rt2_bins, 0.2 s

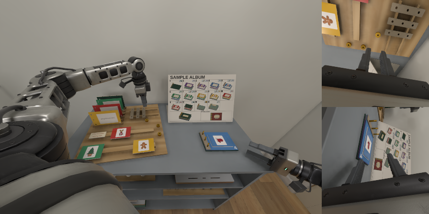R 567 -100 66, 13 97 -21, -17 23 96, 56. L 441 427 159, 7 -7 -100, 74 68 0, 23. Base. Camera 108 53 504, 63 49 -60, 62 -79 0

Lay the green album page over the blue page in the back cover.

0 128 128 128 128 128 128 124 116 166 134 127 127 130 201 128 128 128
